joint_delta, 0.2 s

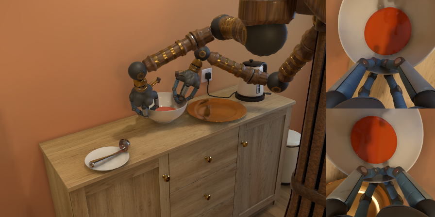R joints 34 36 -63 103 41 -90 90, 714 -29 889, 25 36 -90, 69 -72 -9, 9, tips 0 -11 178, 9 0 177, -3 17 177, -11 2 178. L joints -42 86 114 104 -57 -82 -23, 714 196 889, 26 -35 -90, -68 -73 9, 8, tips 0 11 177, 10 1 178, -3 -16 177, -12 -1 177. Torso joints 374. Camera -401 1090 1526, 68 -61 -40, -68 -73 -3

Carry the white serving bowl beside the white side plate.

R494510508511504483510491t499518488i474501482m507477485r528493479 L494510486512489493504492t500483488i473500481m507522485r526505482
